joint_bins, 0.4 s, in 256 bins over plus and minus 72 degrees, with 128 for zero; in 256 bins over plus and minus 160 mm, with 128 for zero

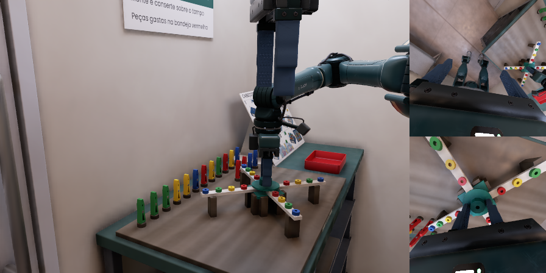R joints 95 80 -106 123 -95 81 -132, 351 -342 95, 0 0 -100, 8 100 0, 38. L joints 141 13 -118 88 -40 84 -121, 416 34 362, 0 0 -100, 0 -100 0, 110. Torso joints 456. Base. Camera 492 433 387, 2 -97 -23, -100 -1 -1

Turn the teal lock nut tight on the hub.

134 128 122 128 128 127 184 58 128 128 128 128 128 128 128 255 127 128 128 128
